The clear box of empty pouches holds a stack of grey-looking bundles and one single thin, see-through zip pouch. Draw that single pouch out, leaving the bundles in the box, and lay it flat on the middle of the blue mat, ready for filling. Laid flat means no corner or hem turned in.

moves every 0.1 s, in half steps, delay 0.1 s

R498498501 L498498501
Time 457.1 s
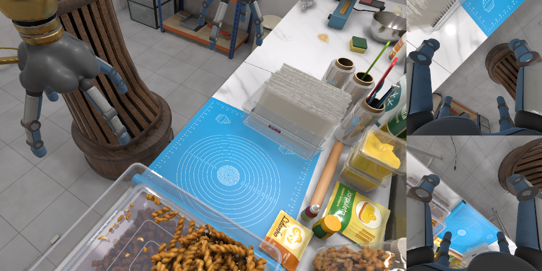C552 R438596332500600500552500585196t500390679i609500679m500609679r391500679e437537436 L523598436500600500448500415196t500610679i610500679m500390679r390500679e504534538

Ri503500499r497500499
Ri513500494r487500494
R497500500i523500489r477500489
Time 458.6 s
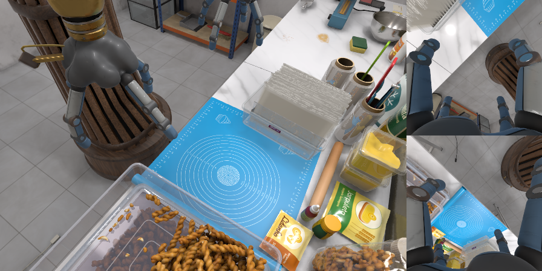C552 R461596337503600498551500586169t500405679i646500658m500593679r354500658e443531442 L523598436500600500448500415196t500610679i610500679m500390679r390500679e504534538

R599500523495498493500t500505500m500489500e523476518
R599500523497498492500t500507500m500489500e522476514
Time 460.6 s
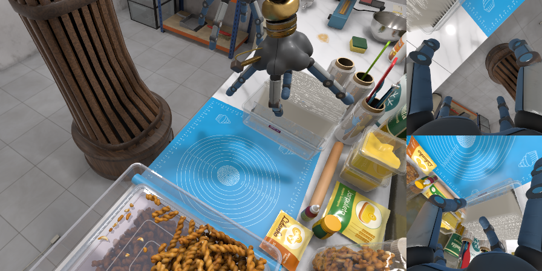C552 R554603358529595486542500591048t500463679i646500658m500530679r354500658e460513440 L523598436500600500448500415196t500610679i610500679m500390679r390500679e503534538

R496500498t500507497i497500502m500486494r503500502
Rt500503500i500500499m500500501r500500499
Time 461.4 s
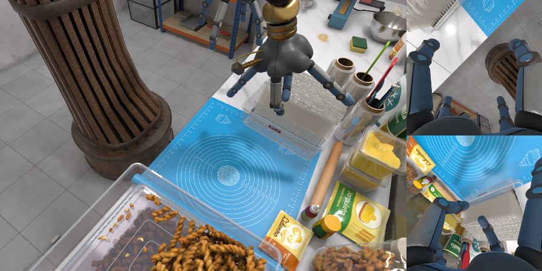C552 R556607359529595486542500591037t500471679i646500658m500527678r354500658e460514437 L523598436500600500448500415196t500610679i610500679m500390679r390500679e503534538

R509550506t500502500m500498500
R501548502t500505500m500496500e500504466
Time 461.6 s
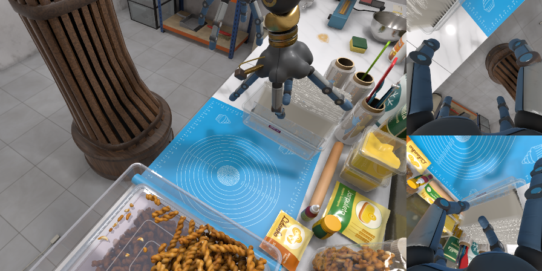C552 R557611360529595486543500591037t500471679i646500658m500528679r354500658e460514436 L523598436500600500448500415196t500610679i610500679m500390679r390500679e503534538

R496542501t500502499m500498499e501502470
R497532502t500505498i498500501m500493497r502500501e499502471
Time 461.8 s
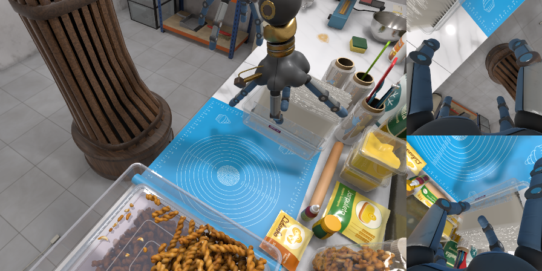C552 R558618360529595486542500591031t500475679i646500658m500525678r354500658e460515431 L523598436500600500448500415196t500610679i610500679m500390679r390500679e504535538

R498524501t500503500i500500499m500496500r500500499e498502470
R497512500i501500499m500498501r499500499e500500478
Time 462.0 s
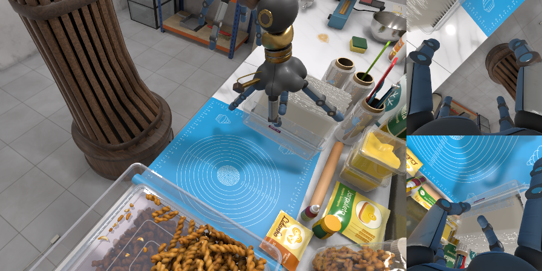C552 R558620360529595486542500591028t500476677i644500659m500523677r356500659e460515430 L523598436500600500448500415196t500610679i610500679m500390679r390500679e504534538

Rt500502502m500499502e501498487
Rt500501500m500499500
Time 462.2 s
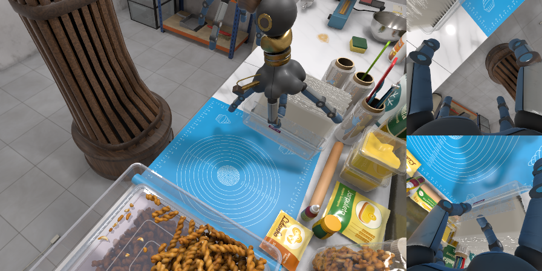C552 R558622360529595486542500591025t500478678i646500658m500522678r354500658e460516429 L523598436500600500448500415196t500610679i610500679m500390679r390500679e503534538

Rt500504498i496500504m500493497r504500504
Rt500504500i499500500m500496500r501500500
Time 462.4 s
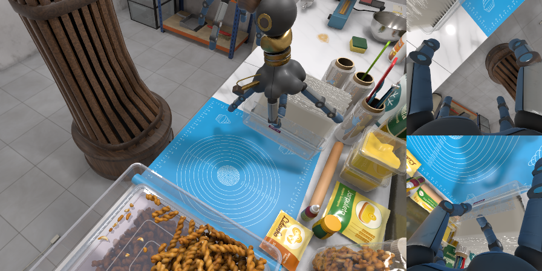C552 R558622360529595486542500591023t500479679i646500657m500521679r354500657e460516429 L523598436500600500448500415196t500610679i610500679m500390679r390500679e503535538

Rm500497501
Rt500503501m500498502
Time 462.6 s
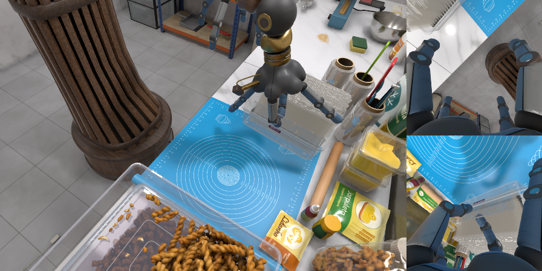C552 R558622360529595486542500591017t500481678i644500660m500518678r356500660e460516429 L523598436500600500448500415196t500610679i610500679m500390679r390500679e504535538

Rt500505500i504500497m500496500r496500497
Rt500505500m500495500
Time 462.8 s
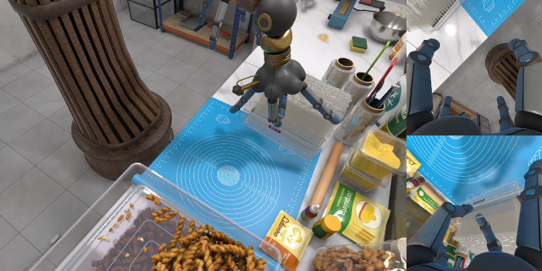C552 R558622360529595486542500591015t500483679i641500662m500517679r359500662e460516429 L523598436500600500448500415196t500610679i610500679m500390679r390500679e504535538

Rt500505500m500494500
Rt500505500m500495500
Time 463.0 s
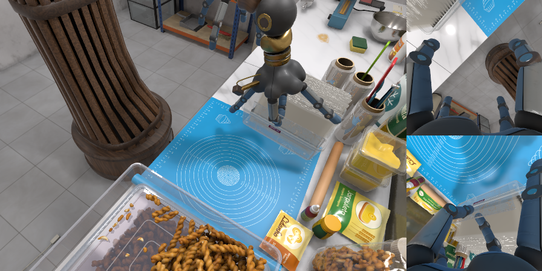C552 R558622360529595486542500591007t500487679i643500660m500514679r357500660e460516429 L523598436500600500448500415196t500610679i610500679m500390679r390500679e504534538

Rt500505500m500494500
Rt500505500m500494500
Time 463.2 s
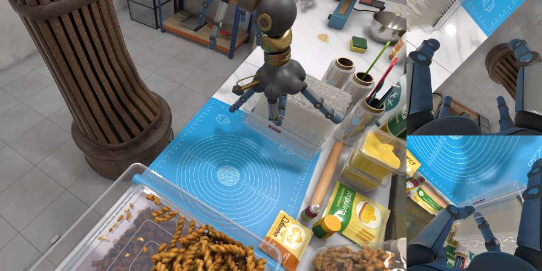C552 R558622360529595486542500591003t500489679i644500660m500511679r356500660e460516429 L523598436500600500448500415196t500610679i610500679m500390679r390500679e504534538

Rt500502499m500496498
Rt500507496i500500499m500489494r501500500
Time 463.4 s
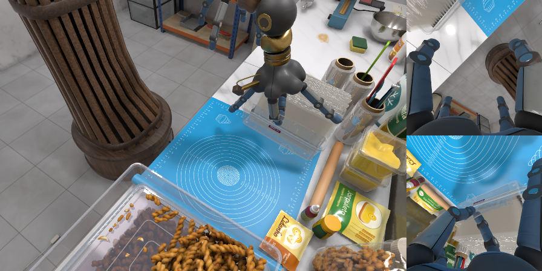C552 R558622360529595486542500591000t500491680i644500660m500510680r356500660e460516429 L523598436500600500448500415196t500610679i610500679m500390679r390500679e504534538

Rt500512493i496500504m500483490r505500504
Rt500513493i492500506m500482489r508500506
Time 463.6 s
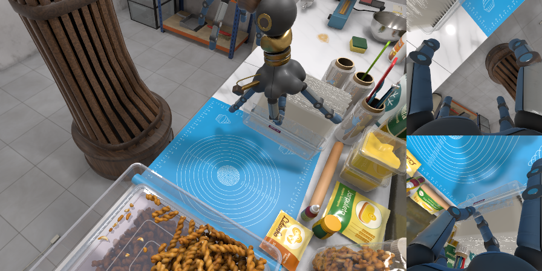C552 R558622360529595486542500591000t500491679i641500662m500509680r360500663e460516429 L523598436500600500448500415196t500610679i610500679m500390679r390500679e504535538

Ri492500506r507500505
Ri492500506r505500503
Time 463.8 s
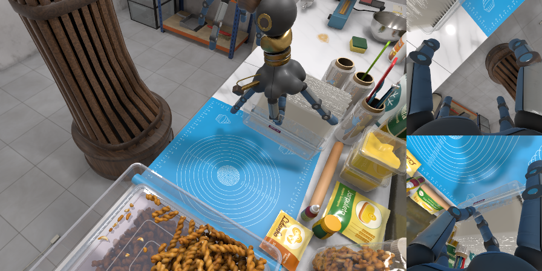C552 R558622360529595486542500591000t500491679i637500665m500509680r366500668e460516429 L523598436500600500448500415196t500610679i610500679m500390679r390500679e504535538

Ri492500505r501500501
R494496499i492500505r499500499
